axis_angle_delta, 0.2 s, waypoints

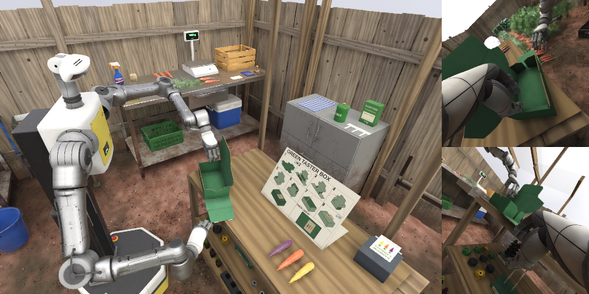R 512 -320 842, 36 52 -78, 43 64 63, 57, tips 13 14 134, 25 87 135, 6 88 135, -11 88 131. L 612 57 989, 3 -6 -100, -31 95 -6, 21, tips 16 -34 134, 25 -70 135, 6 -72 135, -11 -71 132. Base. Camera 443 -1024 1822, 17 80 -57, 98 -21 0

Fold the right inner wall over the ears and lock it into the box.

right position: 0.0 0.1 -0.7; rotation: 0.80 -0.41 -0.44 3.3; gripper: 5.7; thumb: 0.0 0.0 0.0; ring: 0.0 0.0 0.0
left position: -0.2 -1.1 -0.3; rotation: -0.14 -0.05 0.99 8.6; gripper: 2.1; thumb: 0.0 0.1 0.1; index: 0.0 0.1 0.0; middle: 0.0 0.3 0.0; ring: 0.0 0.2 0.0
base: 0.0 0.0 0.0
